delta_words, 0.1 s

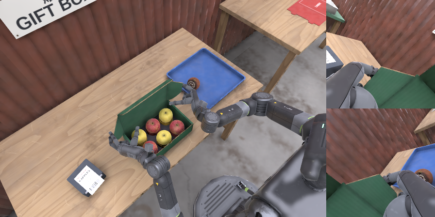R 41 857 589, -90 24 38, 39 0 92, 96, tips 15 -11 123, 25 106 124, 6 104 126, -10 40 66, -21 39 60. L -187 855 392, -24 24 94, 97 0 25, 96, tips 15 10 124, 24 -106 124, 6 -105 126, -10 -40 67, -21 -39 60. Camera 1855, -2 86 51, 100 2 0

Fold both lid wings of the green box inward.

R left 3 down 3 near 29 tipaway 0t500500500i500492502m500500500r500500500l500500500 L right 28 down 4 near 1 tipaway 0 close 1t500500500i500509503m500500500r500500500l500500500
